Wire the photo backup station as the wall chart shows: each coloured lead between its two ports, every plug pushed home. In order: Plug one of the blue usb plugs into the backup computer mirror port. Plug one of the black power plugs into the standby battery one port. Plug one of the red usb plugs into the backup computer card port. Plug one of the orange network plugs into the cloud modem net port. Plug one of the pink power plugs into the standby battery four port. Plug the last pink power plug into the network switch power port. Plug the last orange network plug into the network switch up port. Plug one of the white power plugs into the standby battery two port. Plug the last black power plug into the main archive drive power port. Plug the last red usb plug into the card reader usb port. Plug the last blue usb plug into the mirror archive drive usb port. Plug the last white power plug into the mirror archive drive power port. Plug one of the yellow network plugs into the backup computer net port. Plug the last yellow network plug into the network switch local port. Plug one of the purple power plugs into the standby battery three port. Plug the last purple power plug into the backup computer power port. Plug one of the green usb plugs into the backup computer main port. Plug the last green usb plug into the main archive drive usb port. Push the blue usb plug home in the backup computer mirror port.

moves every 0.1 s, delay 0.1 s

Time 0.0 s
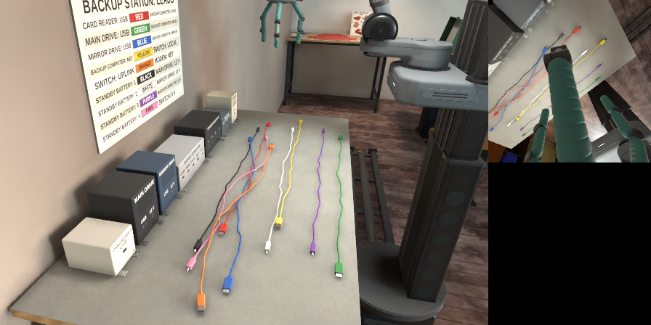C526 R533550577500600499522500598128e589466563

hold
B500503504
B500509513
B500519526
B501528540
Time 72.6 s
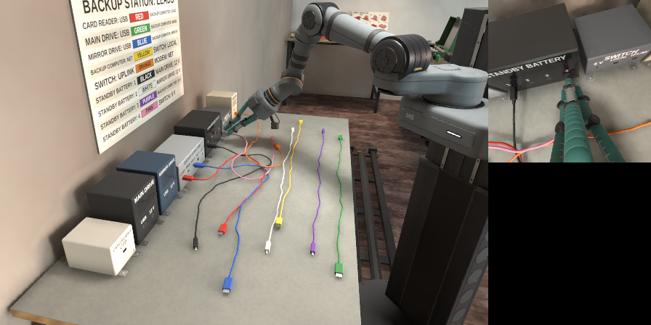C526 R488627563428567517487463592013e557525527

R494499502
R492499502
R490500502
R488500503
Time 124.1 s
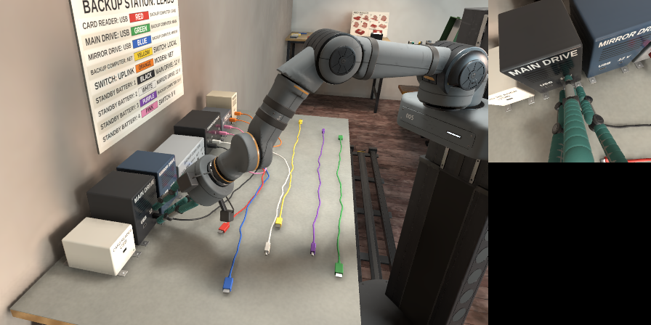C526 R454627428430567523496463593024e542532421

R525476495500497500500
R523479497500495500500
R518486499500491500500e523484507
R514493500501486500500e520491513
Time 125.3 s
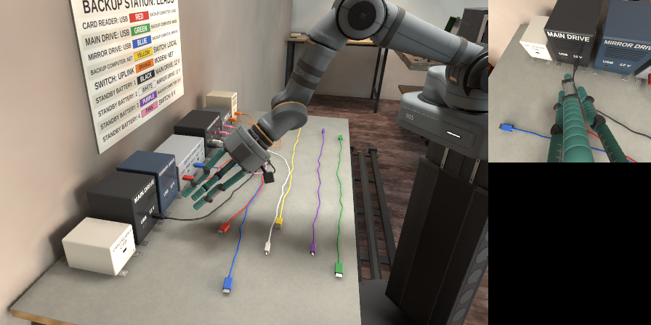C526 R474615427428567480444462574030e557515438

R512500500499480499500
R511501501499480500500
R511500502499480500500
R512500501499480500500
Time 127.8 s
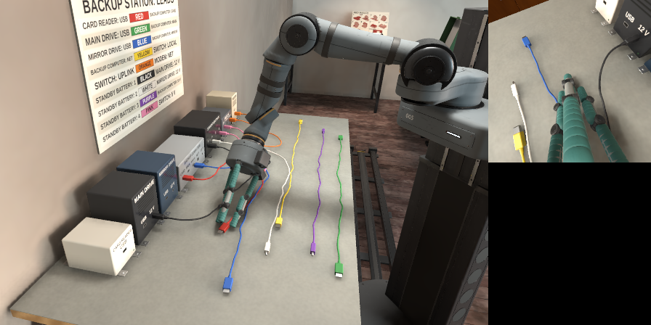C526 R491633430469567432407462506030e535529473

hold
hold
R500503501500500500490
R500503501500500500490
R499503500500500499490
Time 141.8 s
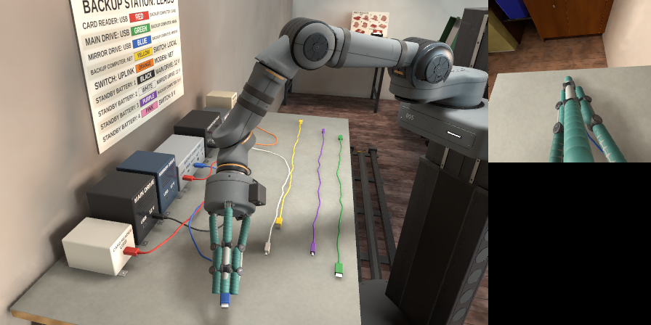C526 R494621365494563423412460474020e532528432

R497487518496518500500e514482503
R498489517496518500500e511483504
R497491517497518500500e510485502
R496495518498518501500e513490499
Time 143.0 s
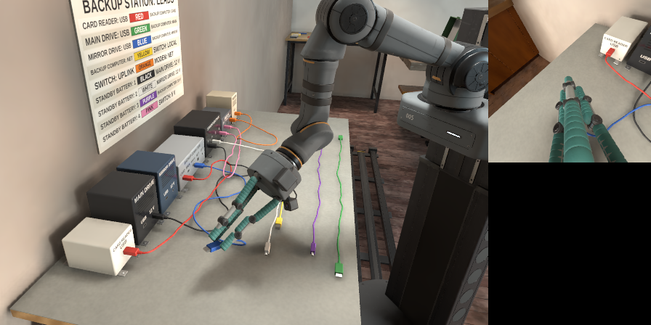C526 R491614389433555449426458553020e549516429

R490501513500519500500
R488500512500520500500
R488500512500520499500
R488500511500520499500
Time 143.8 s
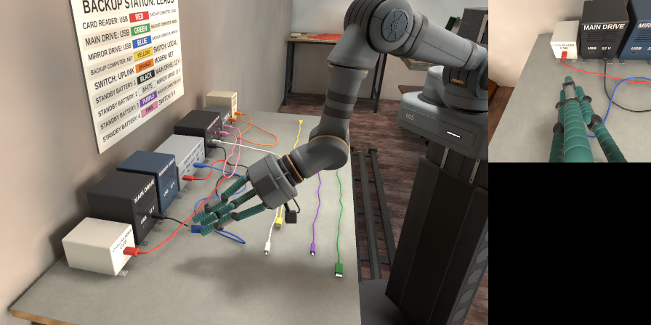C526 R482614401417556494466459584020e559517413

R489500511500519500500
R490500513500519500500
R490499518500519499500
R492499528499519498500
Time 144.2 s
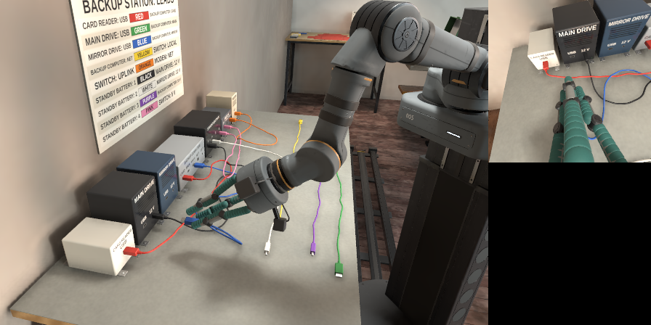C526 R477615407420557518491459591020e560519406

R494500539498518498500
R496499548498512497500
R498499552499506496500
R498498553498498495500
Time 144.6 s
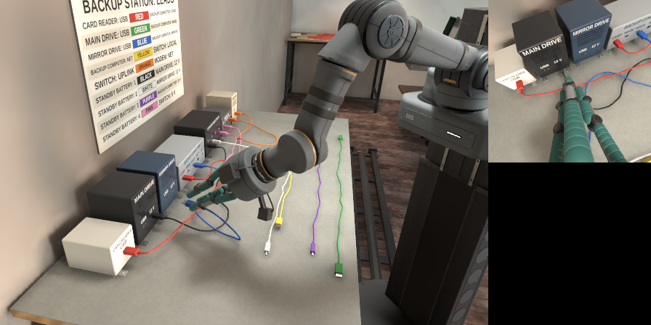C526 R475614425428561533509460591020e556518409

R497498549498491495500
R493502541498490496500
R487507531499492497500
R482509518499495498500
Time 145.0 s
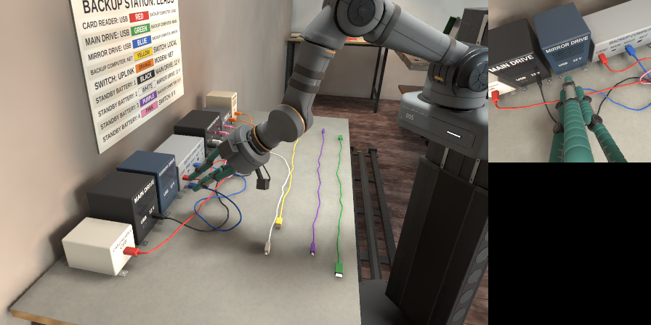C526 R473614445429566525497462593020e551512428

R482508508
R489505503500499500500
R496502501
R499500500
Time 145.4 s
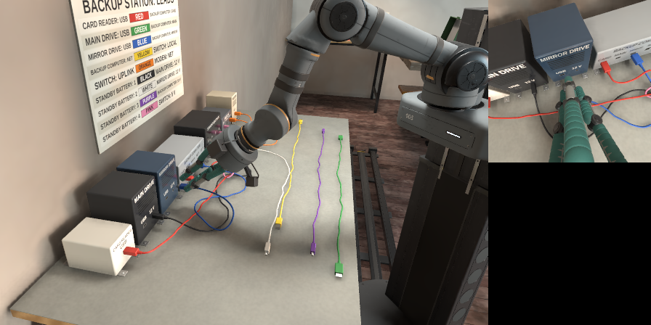C526 R467618448429567522493463593020e546515434

hold
hold
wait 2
R497508498
R493517496
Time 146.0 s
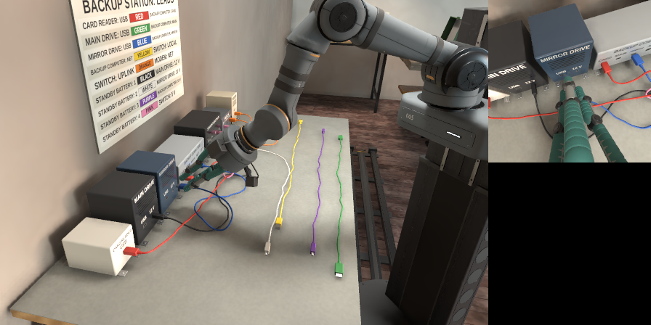C526 R467617448429567522493463593020e546515435

R491519495
R491516496
R493510498
R494506500
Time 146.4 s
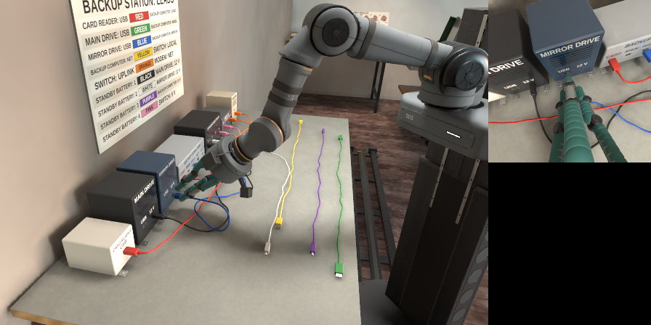C526 R463625447429567522494463593020e543523433

R494502500
R494501501
R494500502
R493499502
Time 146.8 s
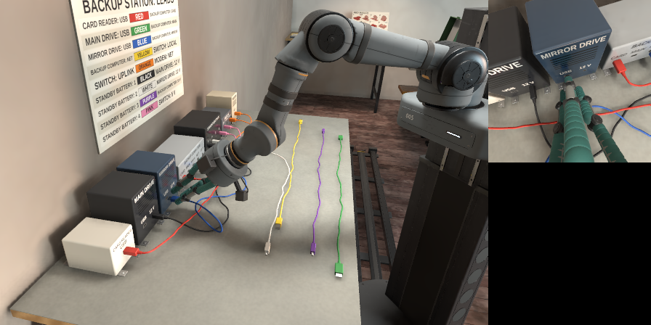C526 R461626447429567522493463593020e541525434

R493499501
R491499502
R489499502
R488500503
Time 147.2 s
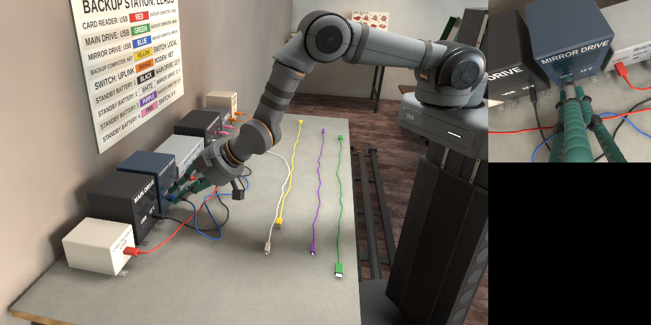C526 R459626447430568522493463593020e540525435

R488500503
hold
hold
hold
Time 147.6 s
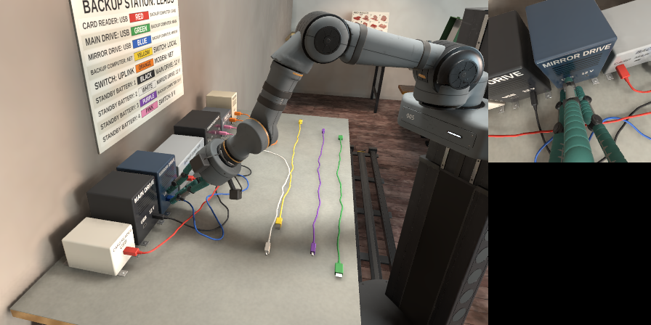C526 R458626447430568522493463593020e539526435

R497499501
R502499500
R503499500
R503499500500500500500
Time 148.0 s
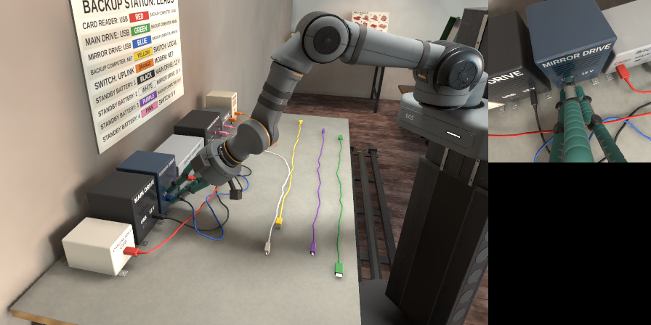C526 R458626447429567521493463593020e540525435

hold
hold
R503499500500500500510
R502499500500500500508
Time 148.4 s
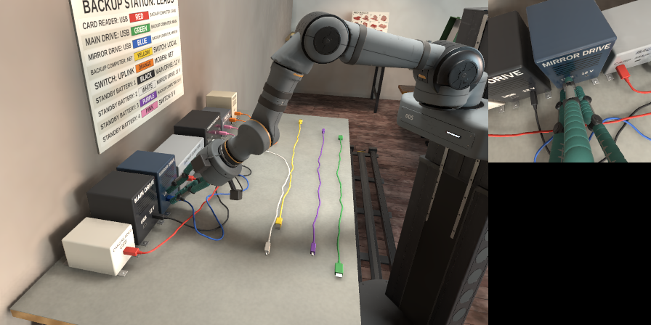C526 R458626447429567521493463593020e540526435

hold
hold
hold
hold
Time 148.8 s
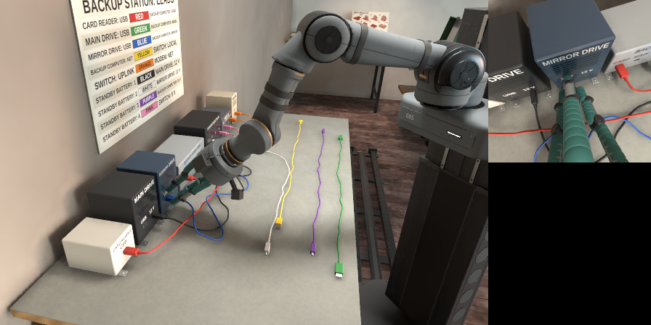C526 R458626447429567521493463593028e540525435

R510490498500500499496
R520481496
R525477493500498500500
R525480491500495500500e521477498
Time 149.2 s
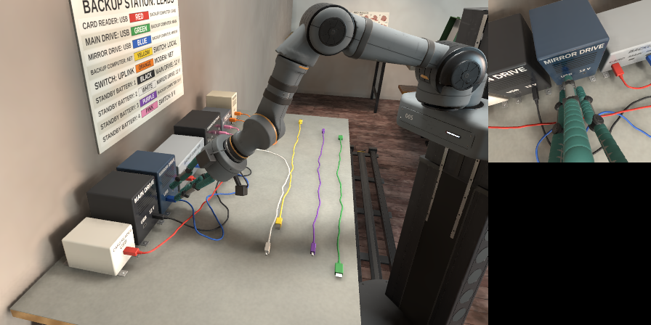C526 R462622447429568521493463593025e543520434

R522487490501490500500
R521494489501486500500
R520497487500483500500
R519499486499481500500
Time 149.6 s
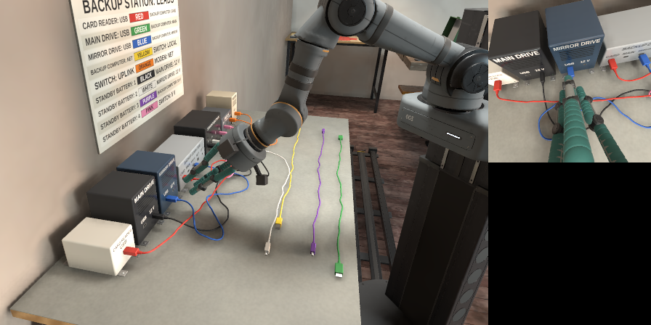C526 R472615442427567512480462590025e550512435

R519500485499480500500
R518500486499480499500
R519501486500480499500
R519501486500480500500
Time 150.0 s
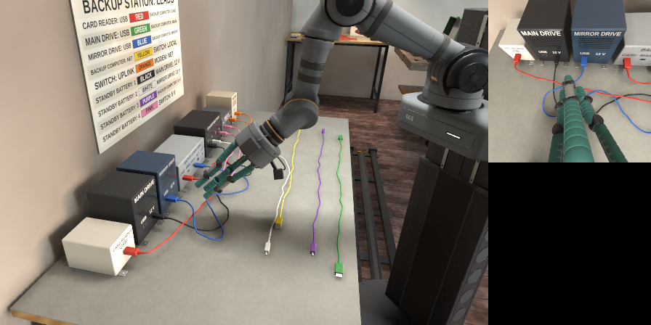C526 R480615436426567490456463581025e551509443

R520501485499480500500
R520501486499480499500
R519501487499480499500
R519501487499480500500
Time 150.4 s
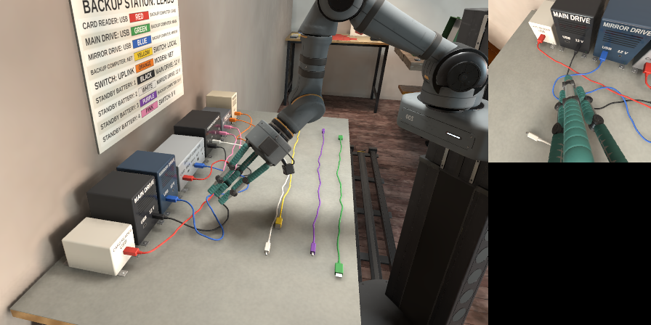C526 R489615430432567470434463565025e550507451

R519501487499480500500
R519500487500480500500
R519500487500480500500
R519501488499480499500
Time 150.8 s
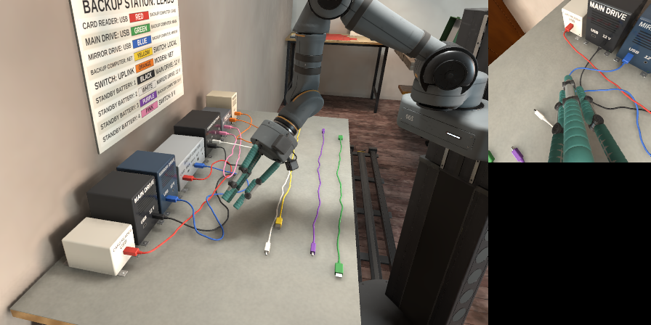C526 R496615425443567452418462544025e547507459

R520502488499480499500
R519503488500480500500
R520506487500480500500
R521511487500481500500
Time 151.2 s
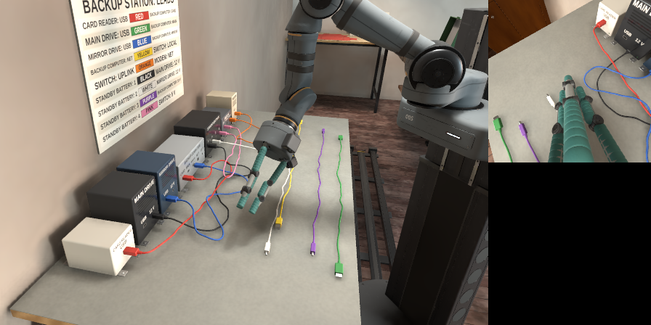C526 R505615419460567438409463519025e543508464

R521514487500481500500
R520514488500482500500
R517512491500485499500
R512509493500489499500
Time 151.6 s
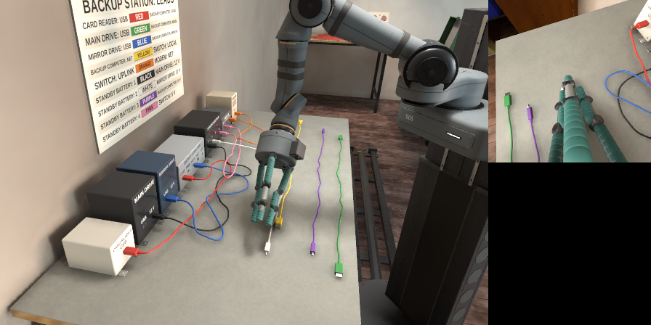C526 R514621414479567429408462492025e538513465

R507505496500494500500
R503502498
R501501499
hold
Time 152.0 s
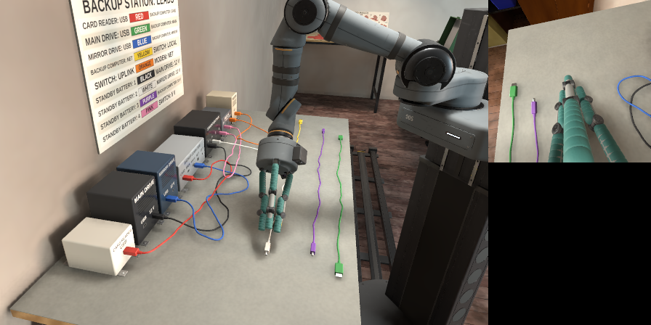C526 R517623412487567427409463482025e536516464

hold
hold
R499510500
R499520500
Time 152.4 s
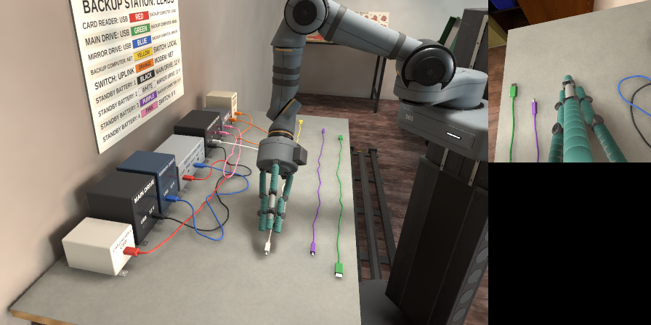C526 R517624412486567427409463483025e536516464

R498522500
R498518500500501500500
R500512500
R501508500
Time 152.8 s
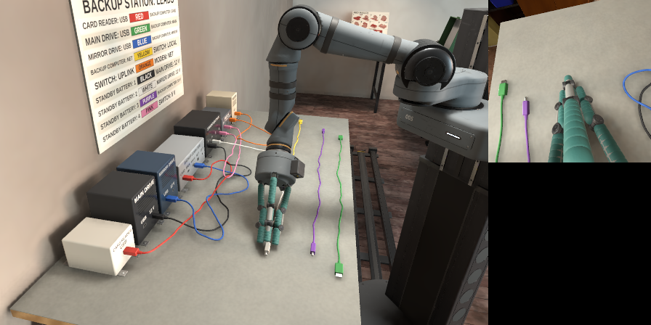C526 R517633411486567427409463483025e533524465

R500505500
hold
hold
R499503500501500500490
R499504500501500500490
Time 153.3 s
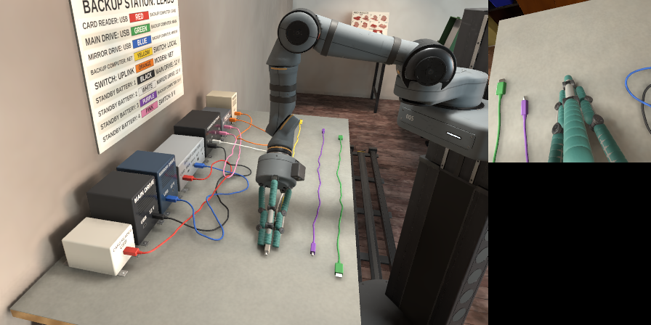C526 R517634411486567427409463483025e533526465

R499504500501500500490
R498502500500501500482
hold
hold
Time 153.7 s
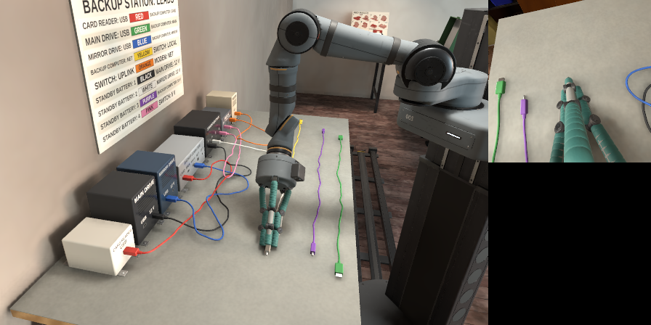C526 R517634412486567427409463483014e533526465

hold
R499501499
hold
hold
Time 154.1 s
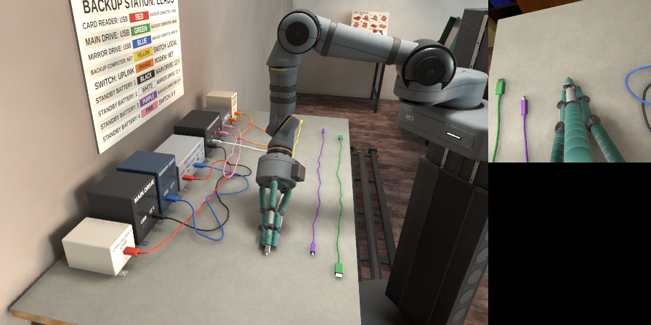C526 R517635412486567427409463484013e533527465

R498488500
R497475502500502500500
R495471506500506500500
R491474510500511500500
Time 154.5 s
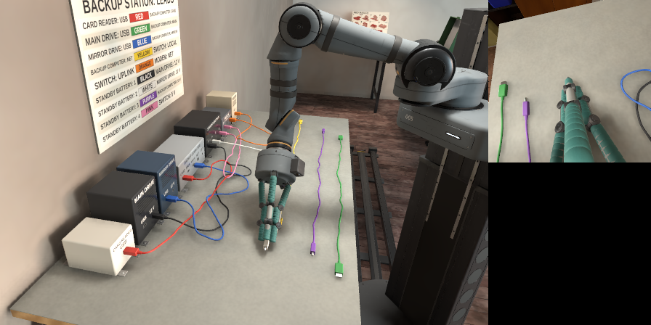C526 R516629412485567427408463485013e534521465

R487478514500515500500
R484482516499517500500
R483484517499518500500e517485502
R483487518500518500500
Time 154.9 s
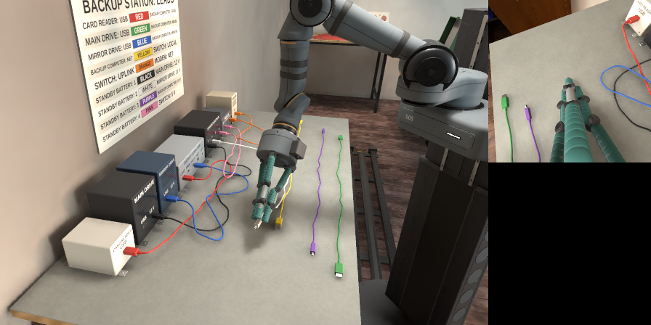C526 R511619418470567432407463504013e540511466

R484491518500519500500
R484495518500519500500
R483498518500519500500
R483499518501519500500
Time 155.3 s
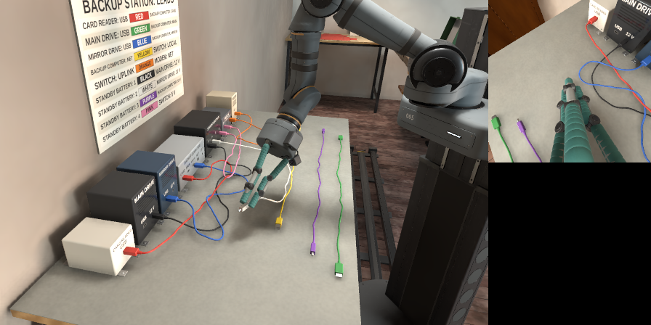C526 R504615426452567443412463530013e546507466

R484500518501519500500
R484500518500519500500
R484500518500519501500
R484500518501519501500
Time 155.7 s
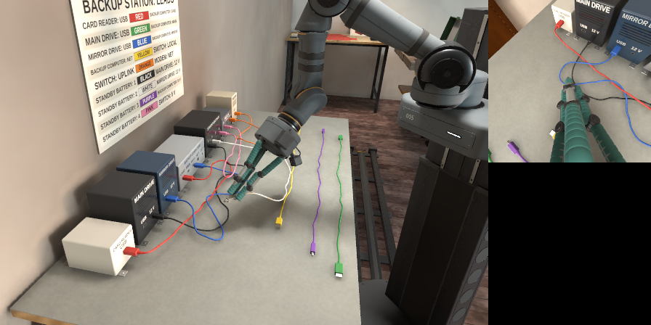C526 R497615434439567458424464554013e549507463

R485500518501519500500
R486500517501519500500
R485500518500520500500
R485500518500520500500
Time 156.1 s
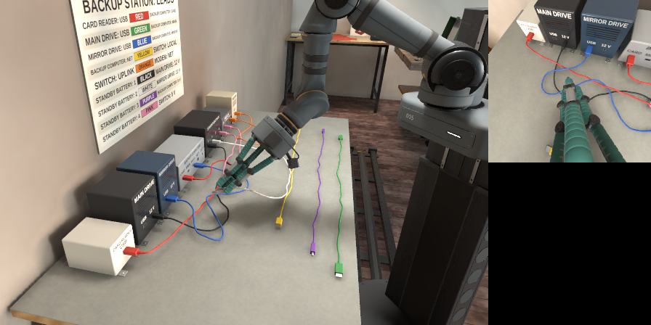C526 R490615442429567477442463572013e551507456

R485499518501519500500
R484499519501519500500
R483499520501519500500
R482500519501518500500
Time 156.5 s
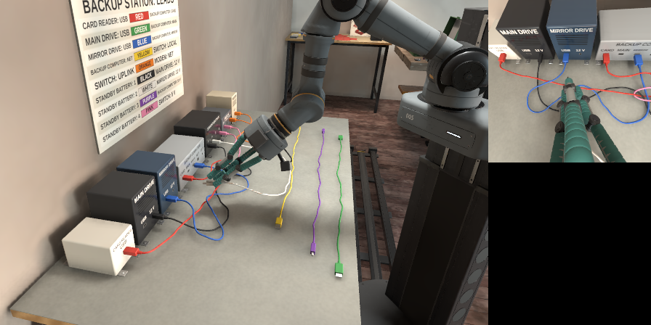C526 R484615450426567499465463586013e552508449

R478504516500514500500
R475507513500510500500
R477509509500505500500
R481508505
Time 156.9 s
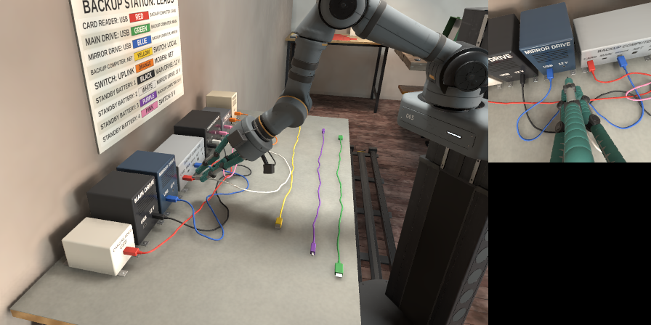C526 R475616457427567514484463592013e549511445

R489505502500500501500
R496502501
hold
hold
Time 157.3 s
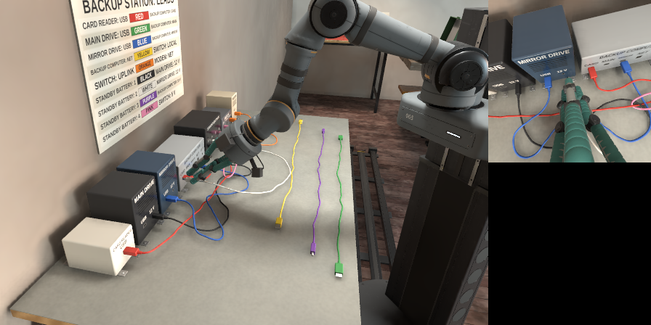C526 R469619459427567516486463592013e546515446

hold
R496508498500501500500
R493515495
R491518495
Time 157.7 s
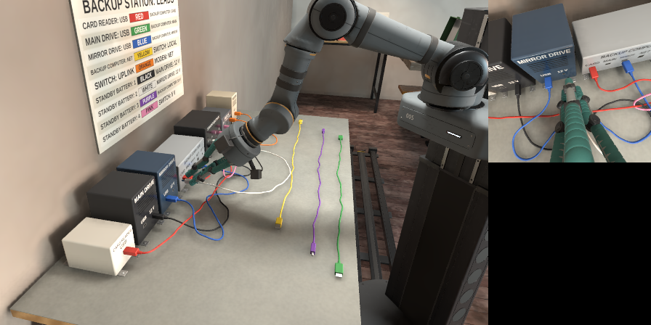C526 R468621458427567516487463592013e545516445

R491515496
R493509498
R493504499500500500500
R494502500
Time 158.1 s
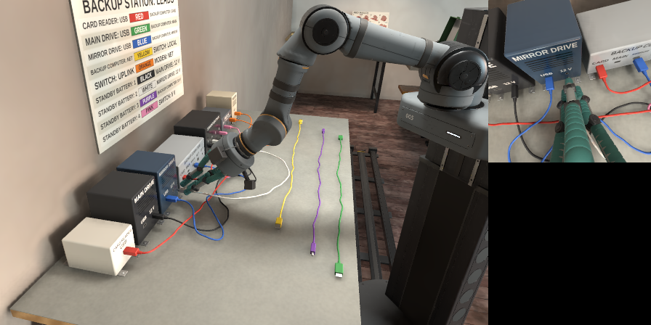C526 R465627457427567516487463592013e542523444

R494501501
R494500502
R494500502
R492499501
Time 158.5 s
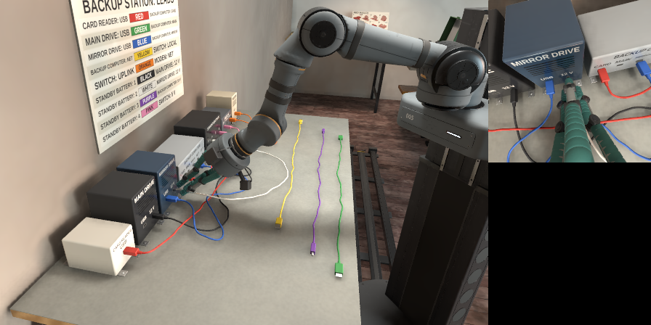C526 R462627457428567517487463592013e541524444

R490500502
R489500502
R488500503
R488500503
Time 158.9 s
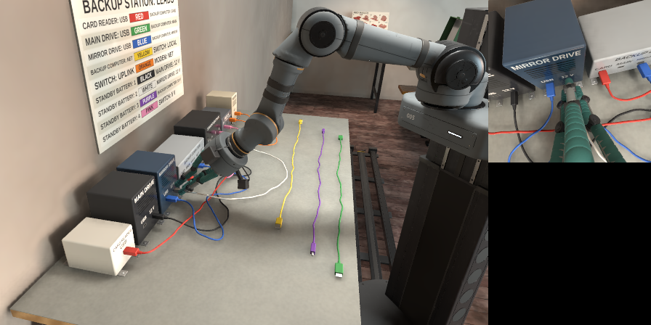C526 R461627458428568517487463592013e540524445

hold
hold
hold
R497499501
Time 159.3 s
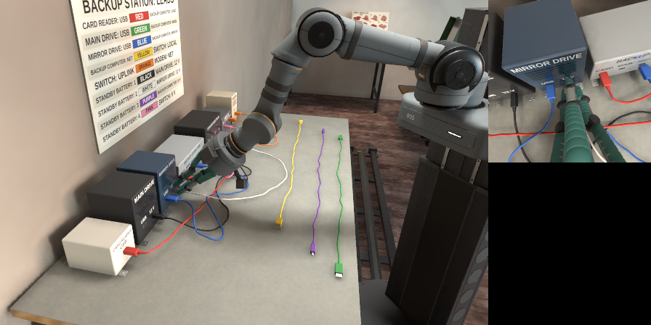C526 R460627458429568516486464592013e539525445

R501499500
R502499499
hold
hold
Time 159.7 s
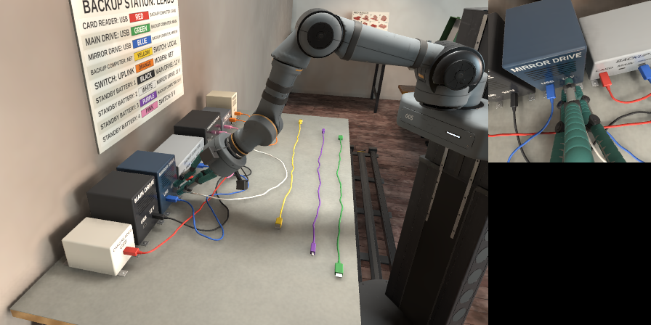C526 R460627458428567517487463592013e540525445

R502499500
R502499500500500500511
hold
hold
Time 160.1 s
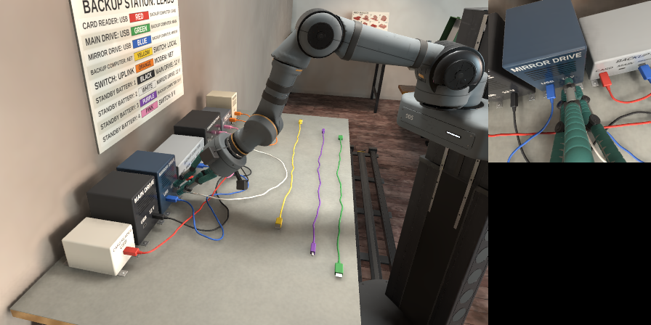C526 R460627458428567517487463592016e540525445

R500500500
hold
hold
R509491498500500500504
R518481496
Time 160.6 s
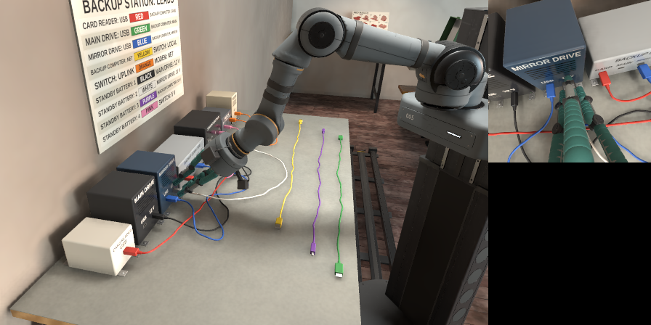C526 R461627458427567517487463592024e540524445

R524477494500498500500
R525479494500496500500
R523486494500492499500
R522493494500487499500
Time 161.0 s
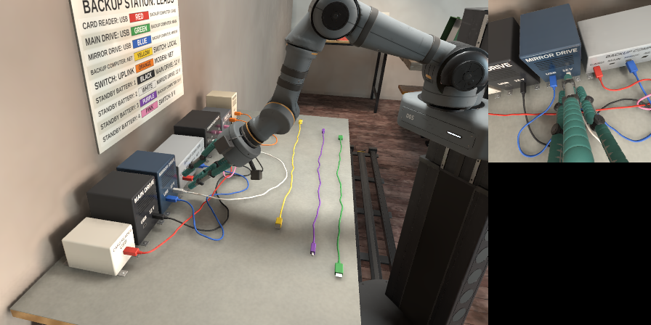C526 R470618456427567514484463591028e547514444

R522497494500484500500
R522498493500482500500
R521499492500482499500
R521500492499482499500
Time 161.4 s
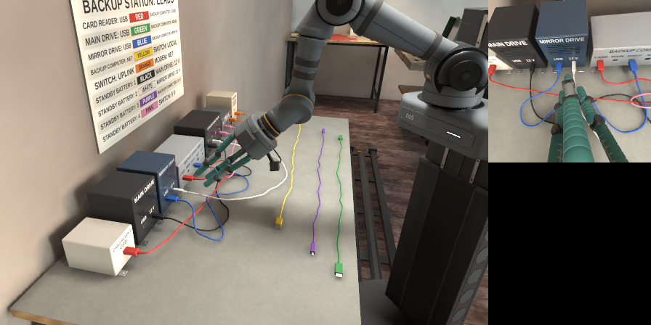C526 R479615453425567499464462585028e550509451

R522500492499481500500
R522500493499481500500
R522500493499481500500
R522501493499481500500
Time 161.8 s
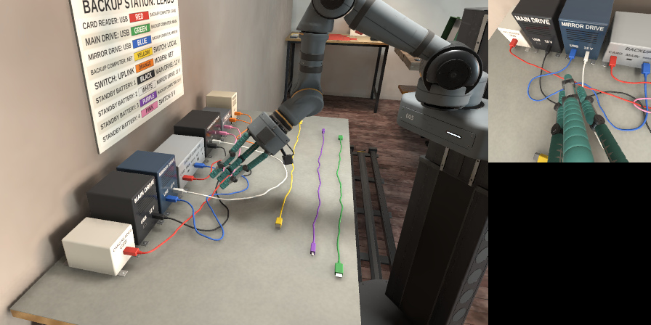C526 R488615449429567479443462573028e550507462

R522501493500481499500
R522501493500481499500
R523500493499481500500
R522500494499481500500
